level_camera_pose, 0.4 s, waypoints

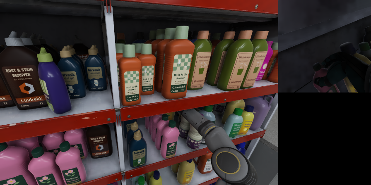R 110 343 712, -83 28 49, 47 -12 87, 40, tips 13 13 105, 20 65 105, 5 66 105. Base. Head -7 24. Camera 1593, 0 41 91, 100 0 0
R527586428417528549547488587040t500500500i500500500m500500500 B500500500 E500500

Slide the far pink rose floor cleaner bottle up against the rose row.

R523585439413517546545493589040 E501500
